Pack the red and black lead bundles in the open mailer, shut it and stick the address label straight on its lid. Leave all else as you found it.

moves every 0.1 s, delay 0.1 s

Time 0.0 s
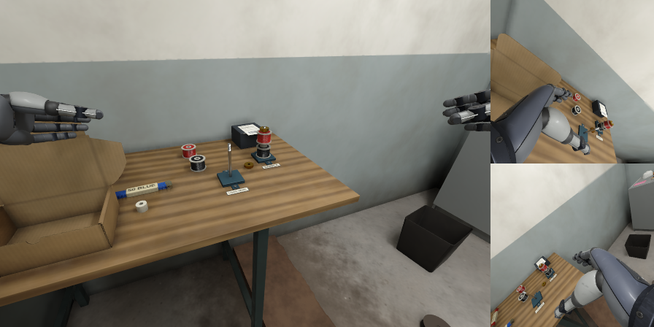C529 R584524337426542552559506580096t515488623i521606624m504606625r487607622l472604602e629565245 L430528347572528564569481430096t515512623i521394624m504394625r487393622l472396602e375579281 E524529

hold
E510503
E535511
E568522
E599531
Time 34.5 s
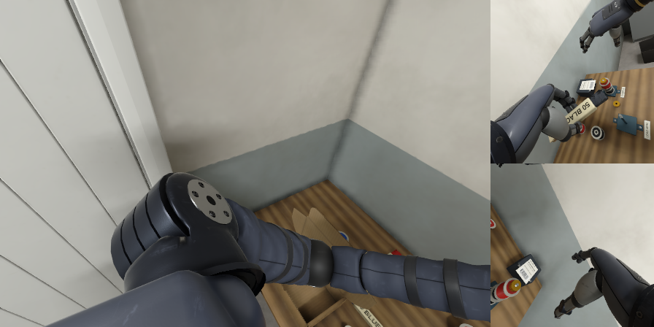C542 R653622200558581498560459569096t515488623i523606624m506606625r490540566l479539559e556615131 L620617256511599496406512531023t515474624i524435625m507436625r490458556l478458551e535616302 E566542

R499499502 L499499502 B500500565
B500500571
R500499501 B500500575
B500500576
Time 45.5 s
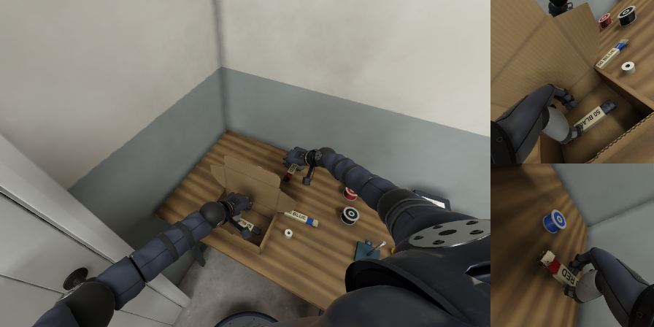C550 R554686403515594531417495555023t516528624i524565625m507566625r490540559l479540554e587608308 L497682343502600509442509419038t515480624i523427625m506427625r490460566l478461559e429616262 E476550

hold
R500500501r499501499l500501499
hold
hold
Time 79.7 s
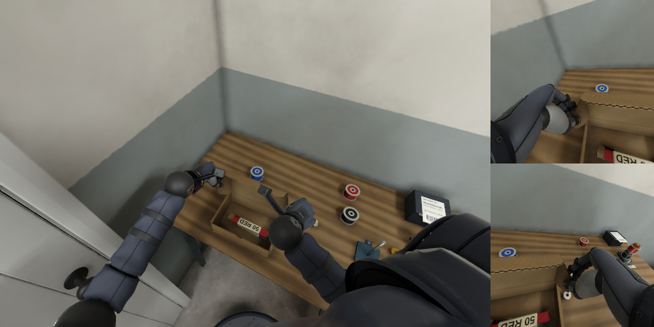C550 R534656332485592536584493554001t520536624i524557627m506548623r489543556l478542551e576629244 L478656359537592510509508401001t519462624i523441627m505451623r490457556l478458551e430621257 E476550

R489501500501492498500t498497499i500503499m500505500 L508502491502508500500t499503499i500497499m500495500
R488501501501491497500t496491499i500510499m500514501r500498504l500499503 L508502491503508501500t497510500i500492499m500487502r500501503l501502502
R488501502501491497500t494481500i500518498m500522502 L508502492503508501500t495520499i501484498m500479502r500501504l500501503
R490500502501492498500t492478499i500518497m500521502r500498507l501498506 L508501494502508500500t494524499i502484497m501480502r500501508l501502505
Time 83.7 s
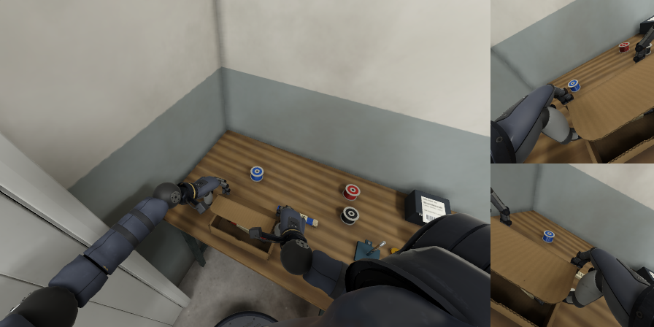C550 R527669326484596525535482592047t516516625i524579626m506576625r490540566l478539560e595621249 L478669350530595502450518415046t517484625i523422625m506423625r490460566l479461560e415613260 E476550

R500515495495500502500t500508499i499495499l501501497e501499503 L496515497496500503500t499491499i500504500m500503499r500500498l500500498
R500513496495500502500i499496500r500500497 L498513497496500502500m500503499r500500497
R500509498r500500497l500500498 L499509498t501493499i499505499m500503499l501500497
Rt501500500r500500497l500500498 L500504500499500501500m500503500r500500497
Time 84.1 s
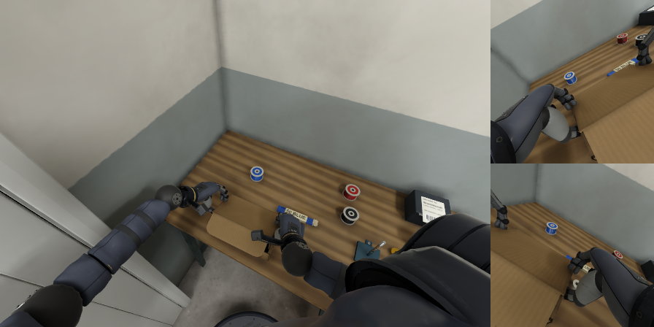C550 R527675324481596518536489593035t514523623i524575625m506573624r490540563l479540557e596620249 L477675348527596497449511415037t513478624i524424625m506426625r490460564l479461558e417613261 E476550

Rt501499500i500499500m500501500l500500498 L500502500t502498500i500503500m500501500r500500497l501500497
Rt501498501m500501501r500501498l500501499 Lt502500500i500502500l500499498
Rt501497501i500501500m500502501r500501500 L499500501t502501500i500501500m500498500r500499499
R506497499t501497501r500501501l501500501 L495497505t502502500l500499500
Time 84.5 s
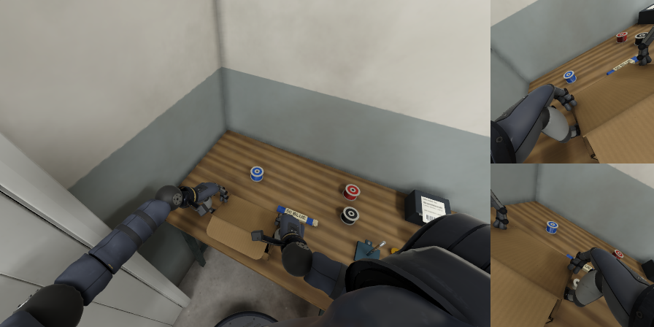C550 R527675324481596518536490593037t514522624i524574625m506574625r490540560l478540555e596620249 L477675348526596497449511415036t514477624i524425625m506428624r490460561l479461555e417613261 E476550

R515491498t501497500r500500502l501499502 L489491511r500499501l500500501
R522479500t500497500m500501500r500500502l500499502 L486477517499500501500t500505501i499500501m500497501r500500502l500500502
R524467503501499502500t500497500i500501500m500502500r500500502e531475506 L488464521498502502500i499499501
R520474520503495505500r500500502l500500502 L506465528495504504500i500499500r500500502l500500502
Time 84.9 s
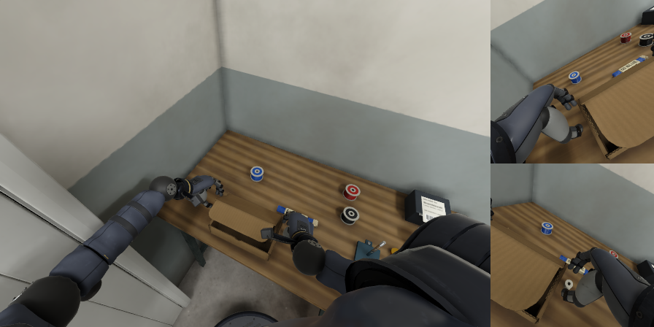C550 R534669323480596518536490593041t515519624i524575625m506575625r490540562l478539556e601616248 L472669354525597495449509415040t515480624i524425626m506425625r490459562l479460556e416610264 E476550

R513492540506492509500m500501500r500500502 L528476532492507507500r500500502l500500502e540464549
R509504552507491512500r500500502 L542477523489508506500e543458546
R507508555506491513500r500500502l500500502 L543471508488506505500r500500502l500500502e530457535
R500512551504492513500 L537467490489503502500e509465522
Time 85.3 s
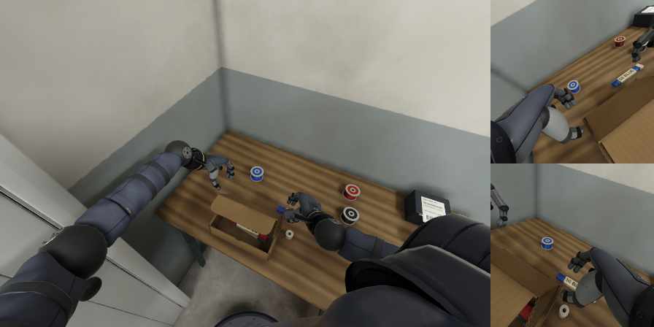C550 R538665340464591523526487596044t515517624i524576625m506576625r490540565l478539558e611607257 L483657363517597480440494420043t515482625i524424625m506424625r490459564l478460558e428596280 E476550

R491517546502493512500l501500501 L530466475491502500500e493473512
R480524538497496511500 L525474463492504498500l500501500e484486502
R471531530492498509500 L523484456493506497500
R466536521488500507500 L520496452495507496500
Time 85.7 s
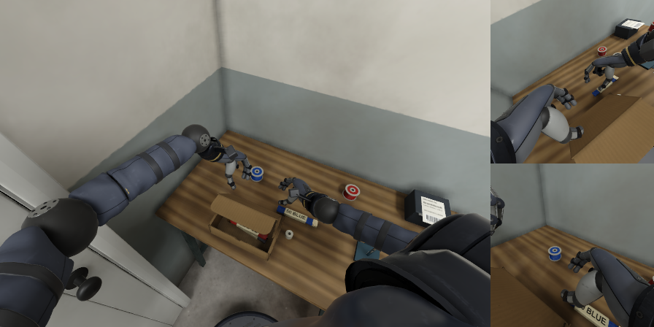C550 R533674360447583518520492598044t515517624i524576625m506576625r490540566l479539560e609609272 L497644351515593467436484425044t515483625i524424625m506424625r490459566l478461559e428584287 E476550

R464536513487502506500 L517504451498508495500
R474523505491502503500 L510505465499506496500
R489508500 L503502485
hold
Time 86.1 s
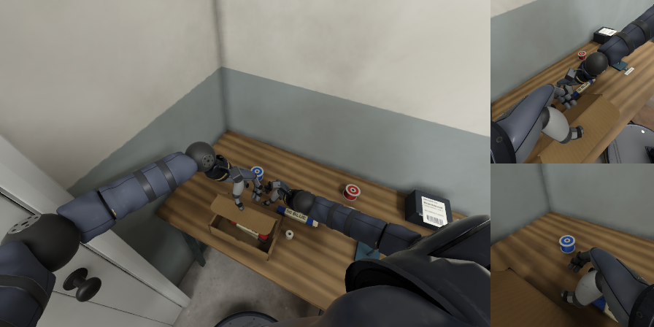C550 R520686363442581506522508597044t515517624i524576625m506576625r490540566l479539560e597616284 L503644334516591463429485432044t515483625i524424625m506424625r490459566l478461559e420588282 E476550

L501500500
hold
hold
R499500500
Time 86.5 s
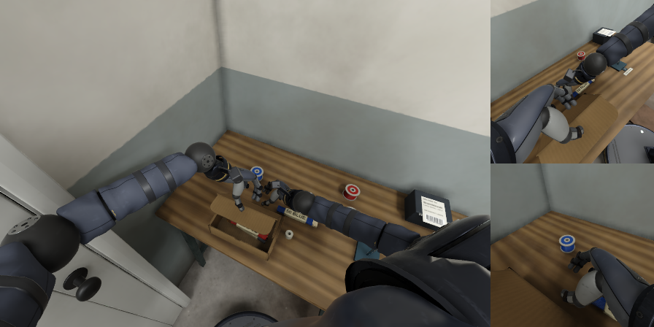C550 R520686363442581506522508597044t515517624i524576625m506576625r490540566l479539560e596616284 L503645334517591463428485432044t515483625i524424625m506424625r490459566l478461559e419589282 E476550

R498500500 L499500500
hold
hold
hold
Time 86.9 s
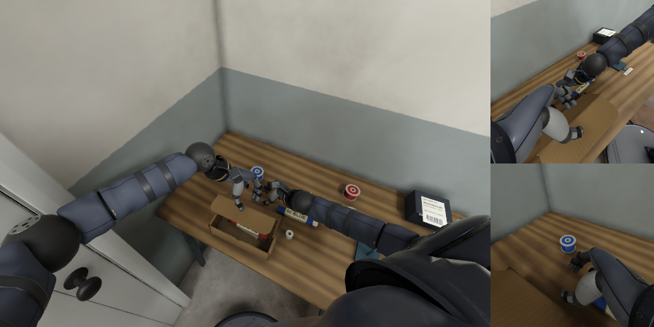C550 R520686364442581506522508597044t515517624i524576625m506576625r490540566l479539560e596616284 L503645334517591463428485432044t515483625i524424625m506424625r490459566l478461559e420589282 E476550

Le504511495
Le508522490
Le510525489
Le512524489
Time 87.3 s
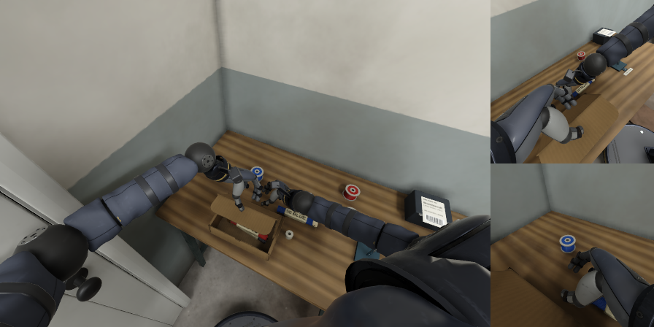C550 R520686364442581506522508597044t515517624i524576625m506576625r490540566l479539560e596616284 L503645334517591462429485432044t515483625i524424625m506424625r490459566l478461559e421594280 E476550

Le514523489
Le516521489
Le513516491
hold
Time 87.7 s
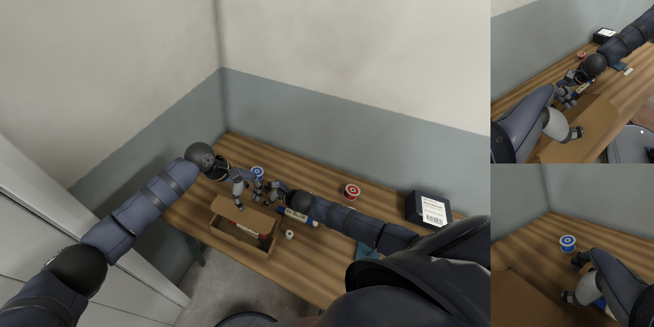C550 R520686364442581506522508597044t515517624i524576625m506576625r490540566l479539560e596616284 L503645334517591462429485432044t515483625i524424625m506424625r490459566l478461559e427603275 E476550

hold
hold
R499501497 L498510496501501500500e495501497
R498502493500500501500 L497519492503501500500e489503493
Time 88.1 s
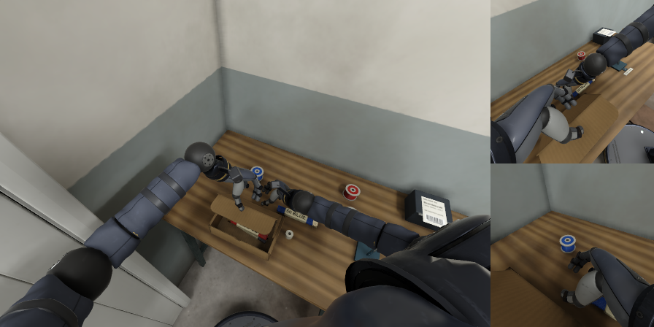C550 R520686364442581506522508597044t515517624i524576625m506576625r490540566l479539560e596616284 L503645334517591463428485432044t515483625i524424625m506424625r490459566l478461559e429605274 E476550

R497502492 L496520490506500497500e485509486
R497501493 L495516490509500494500
R498500495 L494516489510500493500
L495515490511500492500t500499499
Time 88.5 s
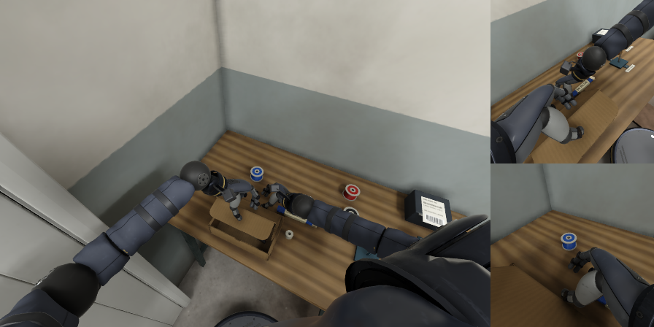C550 R519687361441581506522508597042t515519624i524576625m506576625r490540566l479539560e596617282 L501653331521594472427496431045t515484625i524424625m506424625r490459566l478461559e423609269 E476550

L495515491512500492500
Rt500497500 L495515492512500491500t500498499
L496515493513501490500t499497500
Rt500496500 L498515495514501489500
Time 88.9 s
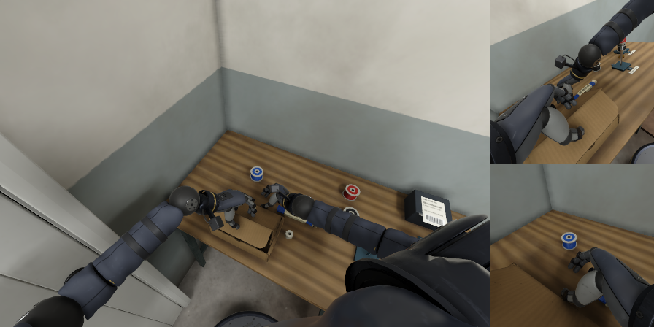C550 R519687361441581506522508597042t515520624i524576625m506576625r490540566l479539560e596617282 L499659327533594488428517433046t516485624i524424625m506424625r490459566l478461559e417616257 E476550

L499516498512500490500t499496500
Rt501495500 L500516501510500493500
L501516503509500495500t499495500
Rt501494500 L502516503508500496500t498494500
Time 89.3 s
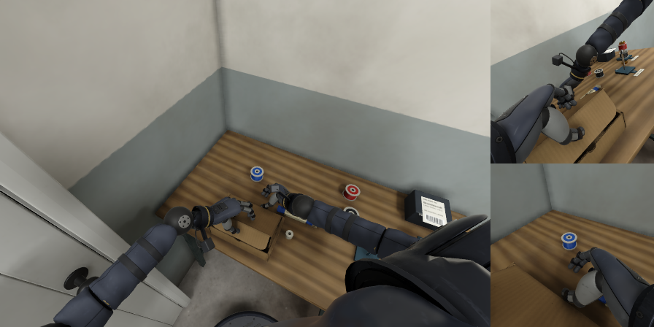C550 R519687361441581506522508597042t515520624i524576625m506576625r490540566l479539560e596617282 L499666327544590503431536438046t516485624i524424625m506424625r490459566l478461559e417622247 E476550

L501516499511500495500
R499501499 L499517496514500493500t497493499
Rt501494501 L497518494515500492500t496493499
Rt501494501 L497516494514500493500t496494499
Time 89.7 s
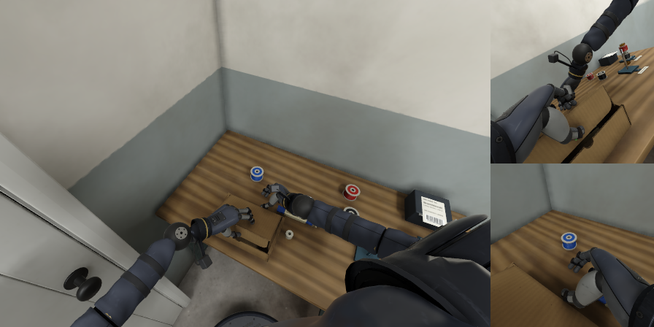C550 R519687361441581506522508597043t515519624i524576625m506576625r490540566l479539560e596617282 L499672326551584518434552445044t517483624i524424625m506424625r490459566l478461559e421626240 E476550

Rt501494501 L498511496509500495500
Lr500501501
Rt501495500 Lt496496500
Lr499501501
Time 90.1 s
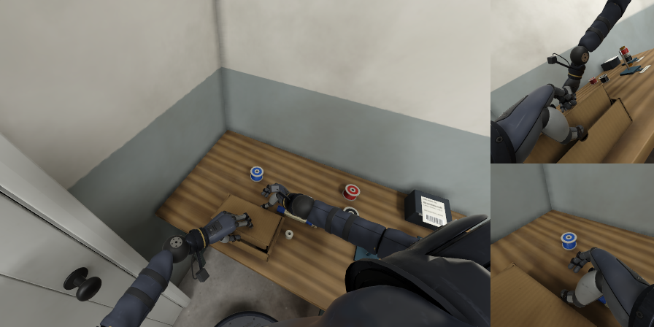C550 R519687361441581506522508597045t515517625i524576625m506576625r490540566l479539560e596617282 L498676325556579526437560451043t516482624i524423625m506424626r490460566l478461559e427630233 E476550

L501501501500500501500
L501501501495499504500t496496499
L501501500490497507500t496497499i500502500
Rt501496499 L500501499487497509500t497497499e476486519
L500503499487497510500
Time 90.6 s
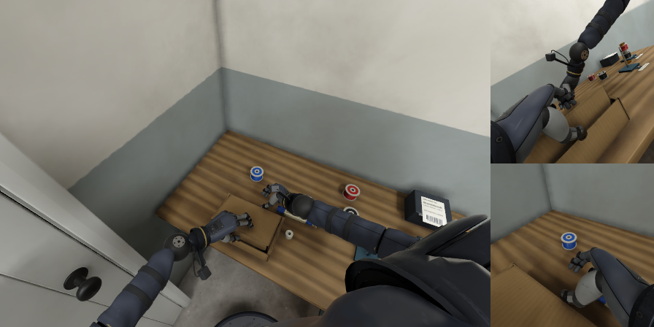C550 R519687361441581506522508597044t515517625i524576625m506576625r490540566l479539560e596617282 L498676324550584521435553445045t514483625i524423625m506422625r490460567l478461559e423628235 E476550

L501504499487497510500m500503499
Rt500495500 L501505499487498510500t499495499r501499500
L500507498488499511500i500499500m500504500
Rt500496501 L499510498489500512500t501496500i500499500m500504500
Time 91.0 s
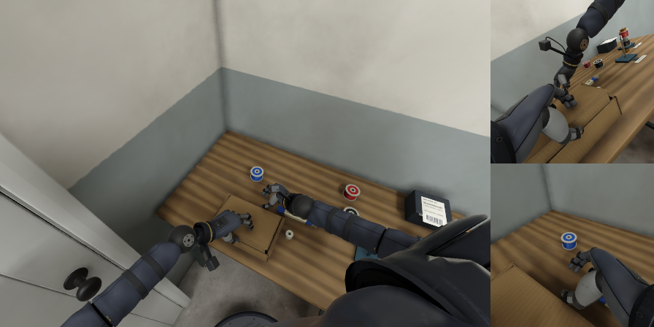C550 R519687361441581506522508597044t515517624i524576625m506576625r490540566l479539560e596617282 L498677323537592507432532435044t512482624i524425625m506422625r490460567l478461559e417624243 E476550

L499510499491500509500t501497500m500505500
L499510499494500506500t501498500m500506500
Rt501499500 Lt501499500
Rt501500500 L499504499t501502500m500505500
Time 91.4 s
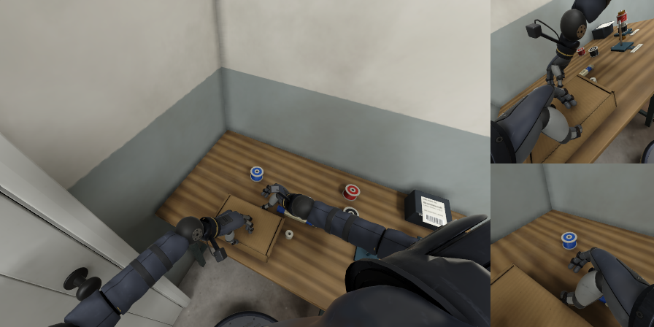C550 R519687360441581506522508597047t515514625i524576625m506576625r490540566l479539560e596617281 L497681322526597496429516432041t513479624i524424625m507423625r491460567l478461559e420623247 E476550

Rt501501500 Lt501503501
Rt501501500
R501497501t500504500i500496500m500496500 L498503498t501502500
R509485508t500502500i500500501m500499500 L499495498m499504500
R519474514501500499500t500513498i499495500m500495499r500500499l500500499 L499486499
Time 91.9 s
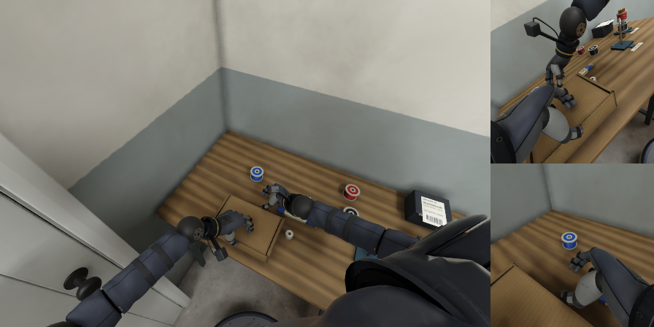C550 R519687360441581506522508597045t515516625i524576625m506576625r490540566l479539560e596617282 L498681322525597496429516432043t515482625i524424625m507424625r491460567l478461559e420623248 E476550

R532472512504500499500t502528493i499487497m500488496r500500497l500500497 L502477502m499500500
R542478506506499498500t500505499i500496499m500497499r500499500l500499500e531473495 L503475503m500497500
R548482501508499497500t499492502i501503501m500503502r500500501e530474488 L506476504
R549485499509500497500m500506503l500500502e526478480 L508476506
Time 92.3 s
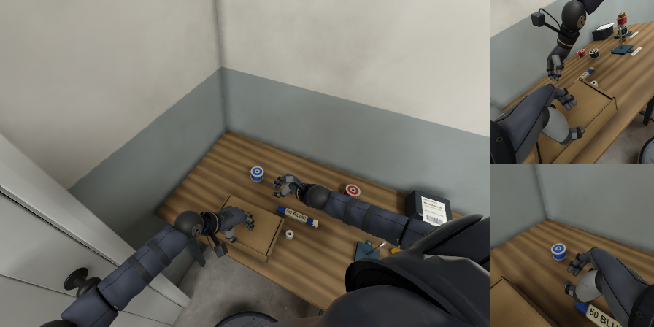C550 R532676365443581510522503598015t516536621i523566624m506566623r490540564l479539558e607607282 L498673322524597495429514432042t515482624i524424625m506426625r491460567l478461559e418621248 E476550

R549486497509500498500 L510476508
R550486498509500498500t500498500 L511478510
R550487498509500497500 L512479511
R550487498509500497500 L513478511
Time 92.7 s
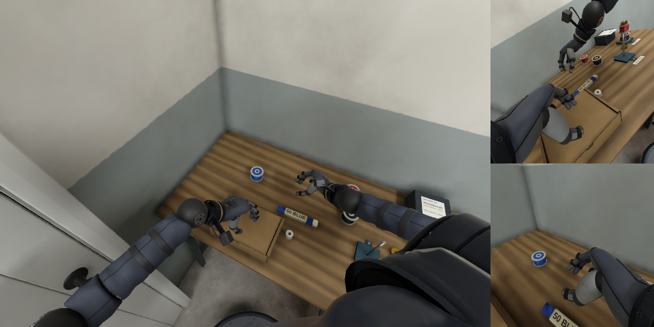C550 R554669365446582521521489597036t515521625i524573626m506572626r490540566l479539560e617598273 L502663326524597495429514432043t515482624i524424625m506424625r491459567l478461559e420619253 E476550

R550487498509500497500 L512478511
R550487498509500497500 L512478511e507490517
R550487498509500497500 L512479511
R550487498509500497500 L512479511
